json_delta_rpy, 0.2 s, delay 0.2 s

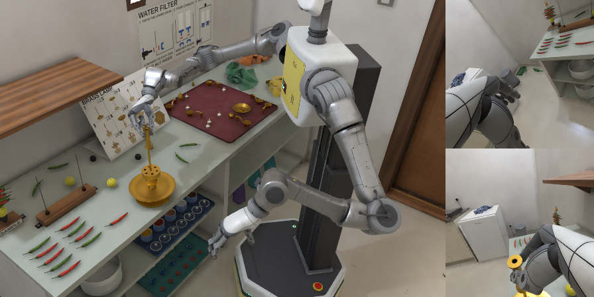R 661 10 310, -24 67 -71, 93 36 2, 3, tips 16 37 133, 17 64 135, 7 48 68, -11 46 60. L 422 501 223, 0 0 -100, -99 -17 0, 104, tips 9 10 133, 25 -112 135, 7 -113 135, -11 -113 131. Base. Camera 601 1301 1189, -14 -79 -60, -99 16 2

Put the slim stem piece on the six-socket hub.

{"right": {"position": {"x": 0.0, "y": 0.3, "z": -26.7}, "grip": 0.00}}
